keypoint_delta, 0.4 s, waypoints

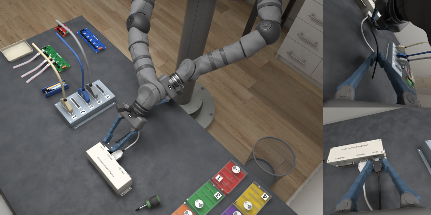R -111 1031 548, -57 65 -50, -66 0 75, 30. L -4 1023 724, -77 38 -51, -61 -65 44, 2. Camera 1073, 6 82 58, 100 -8 0

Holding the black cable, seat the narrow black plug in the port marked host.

R489498493480500523520500478 L500500499502504499497498503
